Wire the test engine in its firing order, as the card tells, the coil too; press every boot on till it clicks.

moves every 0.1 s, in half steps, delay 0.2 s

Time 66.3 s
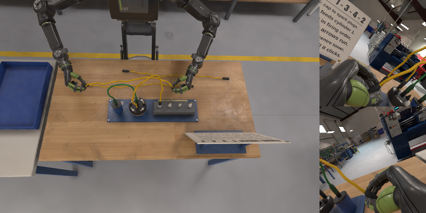C568 R411739372585537461464485408011t515533624i523558625m506559625r490542556l478542551e348713480 L532740375410520462463508592011t514467624i523442625m506441625r490457556l478458551e591726487

R599486503492522477500e556578481 L505488503496468516500
R594488504494522478500e571584485 L504488505497466514500t500484495i499508498m500508496
R588492503496524479500 L503490506496464511500
R580492504496524482500 L502490505497464510500
R571494503496526482500 L500492504498464508500e450538511
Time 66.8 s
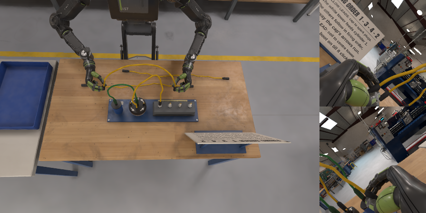C568 R437735371581516443444490418011t515533624i524558625m506559625r490543556l478542551e365735476 L535737374423505436436503577011t514467624i523442625m506441625r490457556l478458551e581736494

R563496506497526485500 L498492503499464506500e443542507
R553496504498528487500e615560516 L498494503500466504500e439540503
R542496503498528487500e611548519 L498494503499466502500
R529496505499526490500 L497494505499470502500
R518498505500518496500 L495496504499478502500
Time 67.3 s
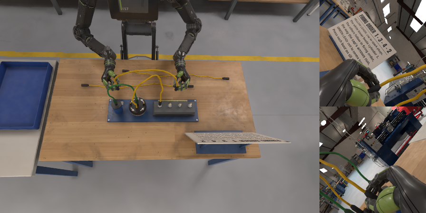C568 R454734371565503424424497435011t515533624i524558625m506559625r490543556l478542551e394752478 L536735374449501414414500551011t513467624i524442625m506441625r490457556l478458551e566746496

R508498502499510497500 L495498502500486500500t502483494i499507497
R502498501 L497498501
R499498502500502500500
R499498502
hold
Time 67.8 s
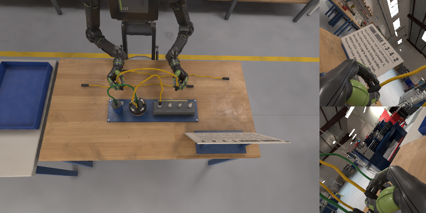C568 R458734371556500417417500444011t515533624i524558625m506559625r490543556l478542551e403754479 L536735374462500407407500538011t513467624i524442625m506441625r490457556l478458551e559750496

hold
hold
R496500500 L496498500
hold
hold
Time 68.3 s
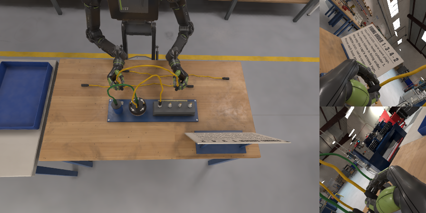C568 R458734371555501417417500445011t515533624i524558625m506559625r490543556l478542551e403754479 L536735374462500407407500538011t513467624i524442625m506441625r490457556l478458551e559750495

hold
hold
Lt503483495m499509496
R501498498 L497498498
R508498491 L494498490
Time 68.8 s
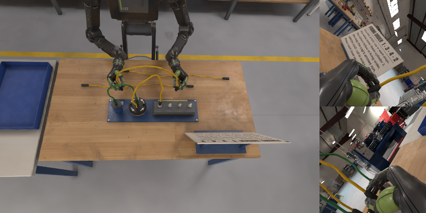C568 R457734371555501417417500445011t515533624i524558625m506559625r490543556l478542551e403754479 L536735374462500407407500538011t513467624i524442625m506441625r490457556l478458551e559750495

R517498478499500502500 L488500477
R529500461498498503500e516494454 L481500460
R536502452498498503500e515488437 L478500449501500503500
R536504449498500503500e522488441 L477500446
R532502456498500503500 L476504452
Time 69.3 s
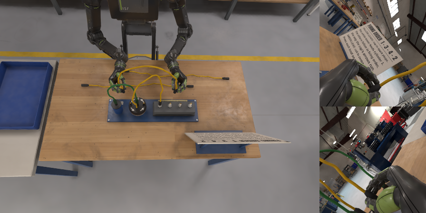C568 R462734364556501417417498444011t515533624i524558625m506559625r490543556l478542551e406753469 L533735367462500407407499538011t514467624i524442625m506441625r490457556l478458551e555752487

R526502466 L482504462
R518504476 L487502474
R511506485 L490504485
R506508494 L493508492
R501510498 L497510496
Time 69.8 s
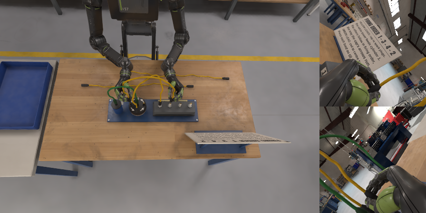C568 R469736354556501417417495444011t515533624i524558625m506559625r490543556l478542551e413751461 L528737356462500407407498538011t514467624i524442625m506441625r490457556l478458551e550752478

R499512502 L499510502
R499512502 L500512504
R499510502 L499510502
R496506503 L499506502
R498502503 L499502502
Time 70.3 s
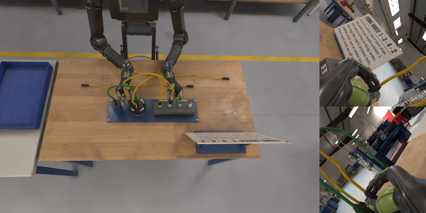C568 R470739353556501417417495444011t515533624i524558625m506559625r490543556l478542551e413751461 L528740355462500407408498538011t514467624i524442625m506441625r490457556l478458551e549753478

R499500502
hold
hold
hold
R499502502501500498500 L499502502
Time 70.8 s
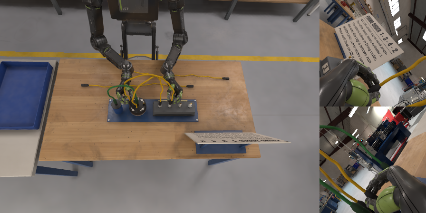C568 R470740353556501417417495444011t515533624i524558625m506559625r490543556l478542551e413751461 L528741355462500408408498538011t514467624i524442625m506441625r490457556l478458551e548753478

R498508503502500497500t502524491i498487495m499489496l500500501 L499506502499500497500t502476490i498511496m500512494
R498512503505500496500t503528489i497485494m499487494 L499510502t503472488i497513495m500514493
R499516502t503528488i497484493m499486493 L497514501t503471488
R502520501l501500500 L497518501i497514495m498515493
R502520501 L497520501
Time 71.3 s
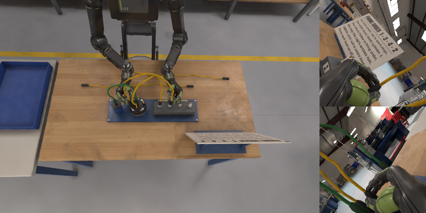C568 R470742353556501417417498444010t515534624i524558625m506559625r490543556l478542551e414751462 L528743355462500407407500538010t515467624i524442625m508441625r490457556l478458551e548753478

R503522504 L497520501
R503524502 L495522502503500499500
R503524502 L495522502
R503524504t500527489i495483493m499485493 L495522502
L496522503t500474489i496516494
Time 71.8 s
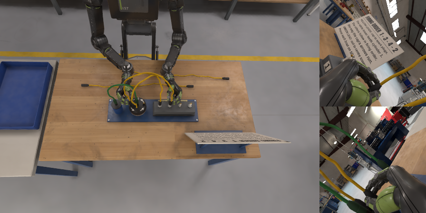C568 R470743353556500417417498444010t517534624i526559625m506560626r490543556l478542551e415751462 L528744355462499407407501538010t516466624i525441626m506440625r490457556l478458551e546753478

R500518504 L499518502
R498520503 L502518501
R497520501
R498522499 L501520498
R499522497t499526488i496482492 L500520496
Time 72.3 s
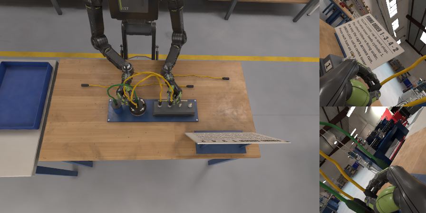C568 R470744353556500417417498444010t517534624i524559626m506560626r490543556l478542551e414751462 L528745355462499408408501538010t516466624i524441626m506440625r490457556l478458551e547753479

R502522497504500500500 L498522495
R504524497 L496522495
L495522497
R504526500t502528488i497484494 L494524499t502472488m500515493
R503526502
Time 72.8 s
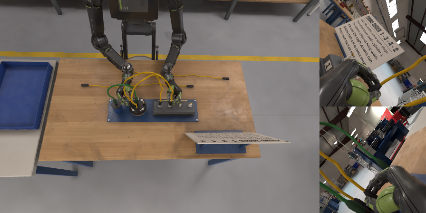C568 R470744353556499417417498444010t517534624i524559625m506560626r490543556l478542551e415751461 L528745355462498407407501538010t516466624i524441626m506440625r490457556l478458551e546753478

R503528504 L496524500
R501526503 L497524501
R500526500 L498524499
hold
hold
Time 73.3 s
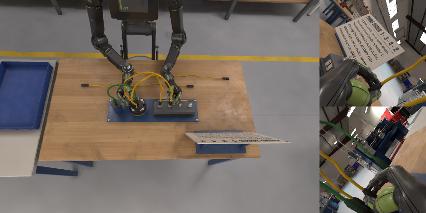C568 R470745353556499417417498444010t521535624i524561626m506560626r490543556l478542551e415751462 L528745355462498407407501538010t518466624i525440626m508440626r490457556l478458551e546753478

R500512500t498521492i498487496m500488495 L498514499t500478491i497513495m498511494
R499504502t499507498i499496499m500496499 L498506499t500492498i499504499m499504499
R499498502t500499500i500501500m500501500 L498500499t500501500i500499500m500499500
R500494500t500497500i500503500m499503500 L498496499t500503500i500497500m500497500
R499494502t500496499i500505499m499505499 L499494502t500505500i500495500m501495500
Rt497493500i500506499m500506499r500499502l501498502 Lt498507499i499492499m499493499r500502504l501502503
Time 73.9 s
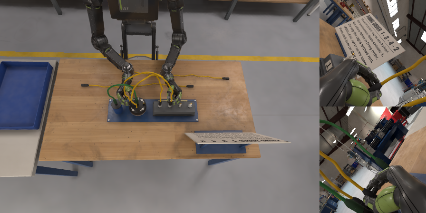C568 R470745353556501417417499444014t521533624i524562626m506562627r490543556l478542551e414752462 L528745355462500407407500538014t518468625i525439626m508438626r490457556l478458551e547753479

Rt496495500i500504499m501504499r500498506l500499503 Lt498505500i499495499m499496500r500501504l500501503
Rt496498501i500501500m501501500r500499505l500498505 Lt498502500i499498499m498499500r500502507l501502505
Rt497500500l500499503 Li500501500r500501505l500501503
Rr500500502 Lt499499500r500500504
R498496503t499498500i500502500m500502500r500500502l500500502 Lt499502500i500498500m500498500r500500502l500500502
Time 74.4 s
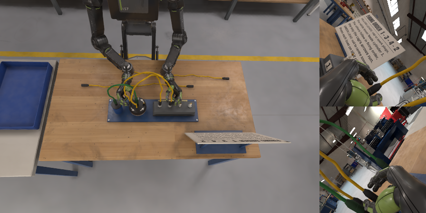C568 R470744353556501417417499444026t517527624i524568625m506567625r490541562l478540555e414752463 L528745355462500407407500538027t516474624i524432625m507433626r490460562l478460556e547753479

R494494510r500500502 L501494510r500500502
R487492520r500500502 L506490522
R476486535l501500502 L512486539r500500501l501500501
R466484548500496500500t500499500r500499501e452504533 L519484552500504500500l501500501
R458484559498488499500r500499501e426500539 L523486561500512500500
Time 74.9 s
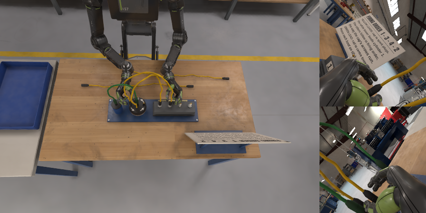C568 R468743356556501417417499444029t515525624i524569625m506569626r490541564l478540558e411753466 L529744358462501407407500538030t515476624i524431625m507431626r490460565l478461558e549753483

R452490565498480499500 L524488564498520499500l500500501
R448496567500470500500 L519494564498530499500
R448498567500464500500 L520498562499536497500
R448500565500460500500 L521500557499540497500
R446500559501460498500 L519500552500540496500
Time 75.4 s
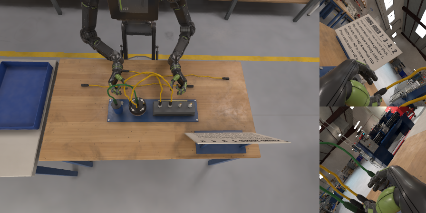C568 R457741373570502429429499430030t515524624i524569625m506569626r490540566l479540559e385748478 L535742375446501416416500554030t515476624i524431625m507431626r490460566l478461559e568745500

R447500553501460498500 L519502547501538494500
R450500545498462499500 L519502540500536491500
R456502537499464502500 L519504531501534489500
R458508529503466504500e547532579 L518502526501530489500
R457510524503468506500 L518502521502530488500
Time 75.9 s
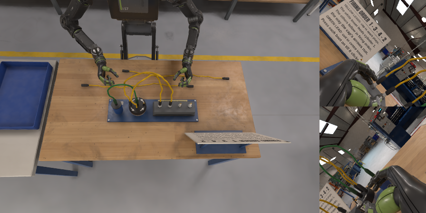C568 R444741389591501458458499409030t515524624i524569625m506569626r490540566l479540559e367737493 L539743388420505440440504580030t515476624i524431625m507431626r490460566l478461559e573739511

R454510525503468511500 L518504517504532484500e539474488
R453504522502470517500 L519504511505532480500e548464479
R451504518503476523500 L517504507506530478500
R453504515504482530500 L516504504506528473500
R455506514504488534500 L516506504508526470500
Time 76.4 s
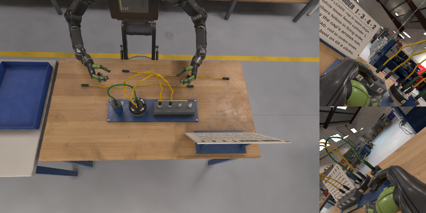C568 R432744397598513486486500401030t515524624i524569625m506569626r490540566l479540559e366736500 L544744394408520466466508594030t515476624i524431625m507431626r490460566l478461559e582732508

R456504512504494539500 L517504503506522469500
R456506512504496539500 L518506501507518467500
R457506511502498538500 L514508499508516465500
R458510509502498538500 L513508501506514464500
R458510509502498538500 L513508501504510463500
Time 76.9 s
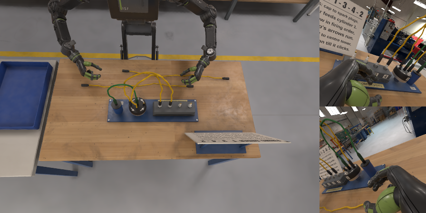C568 R419747400589545495494501400030t515524624i524569625m506569626r490540566l479540559e349716498 L549748396413548487490508599030t515476624i524431625m507431626r490460566l478461559e594719500

R458510509502500538500 L512508500504508463500
R460512510503500540500 L511510501505508462500
R462512511501498539500 L512512502505506462500
R464514512502498538500 L511512504503504463500
R464516514502500538500 L510514506503504463500
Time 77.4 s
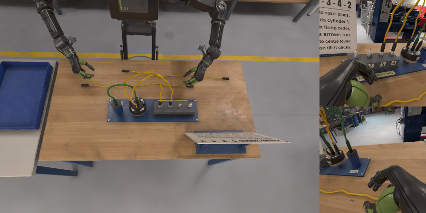C568 R407751403566575496494500400030t515524624i524569625m506569626r490540566l479540559e341694493 L553752396434575498502504600030t515476624i524431625m507431626r490460566l478461559e603704493

R464516514501500539500 L508516507501502462500
R467518514503500540500 L507516508501502462500
R472518514503500540500 L506518510501502462500
R474520513501500539500 L506520510499500461500
R480522512502500538500 L504520509499500461500
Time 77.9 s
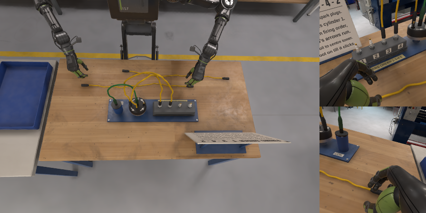C568 R396757406535594498494500400030t515524624i524569625m506569626r490540566l479540559e341695495 L557757398464593501505501600030t515476624i524431625m507431626r490460566l478461559e605696489

R487522511503500536500 L503520506500500463500
R492516507501500531500 L500518504499500469500
R496512503500498521500 L498512503498500478500
R499506502499498513500 L499506502500500488500
R501502503 L499502502500500496500
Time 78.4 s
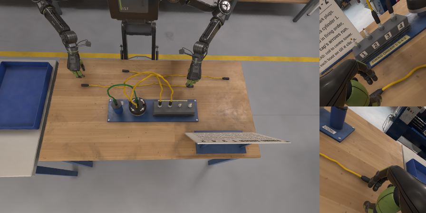C568 R391763409504600500494500400030t515524624i524569625m506569626r490540566l479540559e343701492 L559763400496600500506500600030t515476624i524431625m507431626r490460566l478461559e602705488

L502498501499500497500
hold
hold
hold
hold
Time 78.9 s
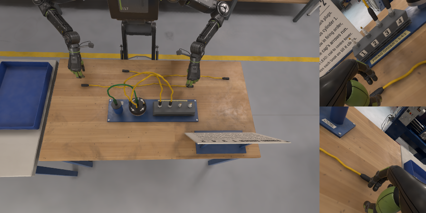C568 R391764409500600500495500400030t515524624i524569625m506569626r490540566l479540559e343702492 L559764400500600500505500600030t515476624i524431625m507431626r490460566l478461559e602706488

B499506500
B496516500
L503500502 B493527500
B491537499
B489547499
B488554499
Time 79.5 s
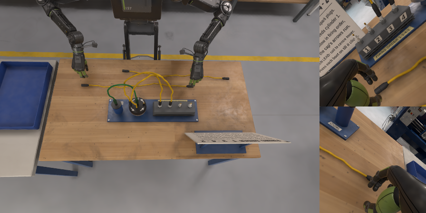C568 R401764412501600500495500400030t515524624i524569625m506569626r490540566l479540559e354703495 L569764402500600500506500600030t515476624i524431625m507431626r490460566l478461559e613705491

B487558500
B486560500
B486559499
B486557499
B487553499
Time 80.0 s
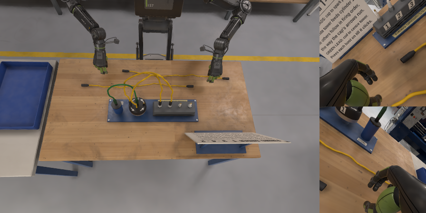C568 R432764419500600500494500400030t515524624i524569625m506569626r490540566l479540559e385702503 L601764410500600500506500600030t515476624i524431625m507431626r490460566l478461559e644706498

B489547499
B492538500
B494528500
B496517500
hold
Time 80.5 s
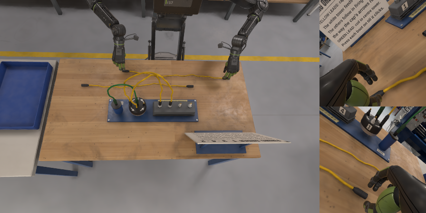C568 R456763425500600499494499400030t515524624i524569625m506569626r490540566l479540559e408702509 L624764415499600500506500600030t515476624i524431625m507431626r490460566l478461559e667706503

hold
hold
hold
hold
hold
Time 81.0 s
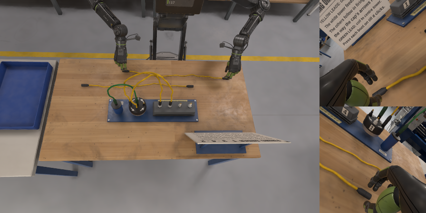C568 R456764426501600500494500400030t515524624i524569625m506569626r490540566l479540559e410702509 L624764415500600500506500600030t515476624i524431625m507431626r490460566l478461559e668706504

hold
hold
hold
R500506496t500501500i500499500m500499500 L498506499t500499500m500501500
R503512490t500508498i499496499m500496498r500500499l500500499 L501514498t501492498i500504499m500505498r500500499l500500499
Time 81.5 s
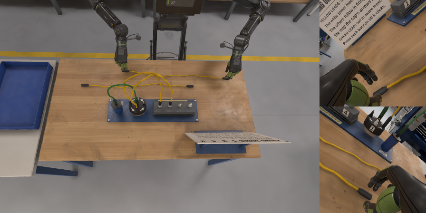C568 R457764426500600500494500400030t515524624i524569625m506569626r490540566l479540559e410702509 L625764416500600500506500600030t515476624i524431625m507431626r490460566l478461559e669706504

R505520487500498500500t500502500i500498500m500498500r500500501l500499500 L502526497t500497500i500503500m500502500r500500501l501500500
R508528486t500508498i499496499m500496499r500500499l500500499 L502534497500498500500t501491498i499504499m500505498r500500499l501500499
R506530490500498500500t500497501i500501501m500501501r500500501l500500501 L499532497t500503501i500499501m500499501r500500501l500500501
R503526495t500506499i500497499m500497499r500500499l501500499 L501526498t499503501i500499501
R501520498t500496501i501501500m500502500r500500501l501500501 L500520500
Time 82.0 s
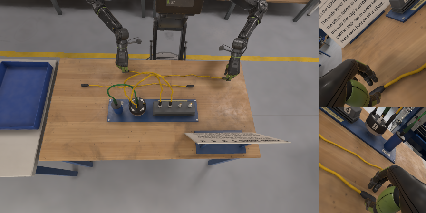C568 R458770422500600500495500400020t515531623i523566625m506565625r490540565l478539559e413711508 L625771414500600500505500600019t516469623i523434625m507435624r490460566l479461559e666711504

R500516500 L499518502
R499512502i500502501m500502501l500500501 L499512502
R499506502 L502506501
R499502502 L502502501
hold
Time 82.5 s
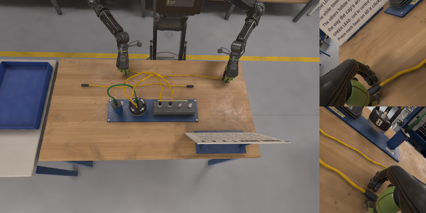C568 R458774422501600500496500400025t515527624i524567625m506567625r490540566l479539560e415714508 L625775414500600500505500600025t515473624i523433626m507433626r490460567l478461560e665714504

hold
Rt500505500i500495500m500495500 Lt500495500i500506500m500506500
hold
Ri500494500m500495500 Lt500494500i500507500m500506500
Rt500503500i500494500m500495500 Lt500494500i500507500m500506500
R502502501502500501500t500503500i500494500m500495500 Lt500494500i500507500m500506500
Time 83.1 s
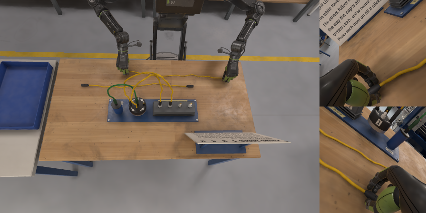C568 R458774422501600500496500400016t515531624i524562626m506562625r490540566l479539560e415714509 L625775415500600500505500600016t515470625i524439626m507439626r490460567l478461560e665714504

Rt500499500i500493499m500500499 Lt500499499i500507499m500501499
Rt500504499i499497499m500498499 Lt500491497i499504498m499504498r500500499l501500499
R501502503t501512497i499496498m500495498r500500497l500500498 Lt501484495i498506497m499506497r500500497l501500497
Rt502519494i498494497m499492497 Lt502478493i498507497m499508496
Ri498492497r500500497l501500497 Lr500500497l501500497
